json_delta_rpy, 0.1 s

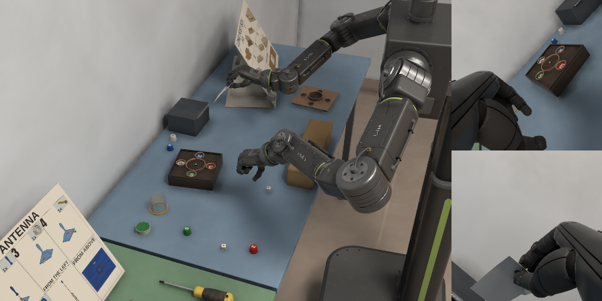R 616 -166 954, 78 -2 -62, 62 1 78, 0, tips 13 35 104, 18 44 105, 3 43 105, -11 40 101, -23 40 92. L 448 248 917, 17 -5 -98, -95 25 -18, 17, tips 12 -18 104, 12 -60 106, 5 -37 62, -8 -34 55, -18 -33 50. Base. Camera 147 1448 1920, 23 -77 -60, -96 -27 -3

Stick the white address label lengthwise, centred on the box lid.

{"right": {"position": {"x": -19.8, "y": -9.9, "z": 2.3}, "rotation": {"roll": -0.1, "pitch": 1.8, "yaw": 1.9}}}
